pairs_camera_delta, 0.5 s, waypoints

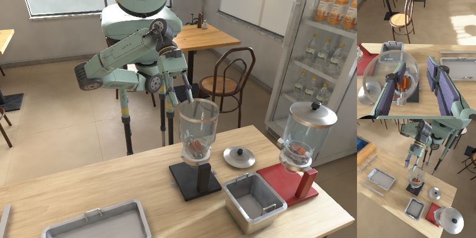R 11 -63 793, 27 95 -16, -92 21 -32, 44. Camera 1554, 1 -82 -57

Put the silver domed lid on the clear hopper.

position x=+64 y=-72 z=+84 rotation rx=-0.1 ry=-5.0 rz=-3.2 grip=+6
